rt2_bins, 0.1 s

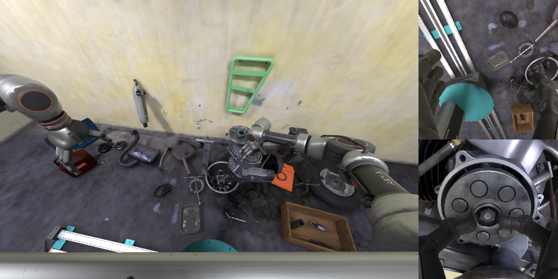R 647 -269 384, 0 0 -100, -37 93 0, 24, tips 0 -23 128, 23 86 141, 0 19 130, -23 85 141. L 420 419 698, 0 0 -100, 84 -54 0, 116, tips 0 67 145, 23 -66 146, 0 -66 147, -23 -66 147. Base. Head 0 49. Camera 128 0 1110, 66 0 -75, 0 -100 0

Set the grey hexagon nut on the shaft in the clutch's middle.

0 128 128 130 128 128 128 206 128 128 128 128 128 128 128 128 128 128 128 128 128 128 128 128 128 128 21 128 128 128 128 128 128 128 128 128 128 128 128 128 128 128 128 128
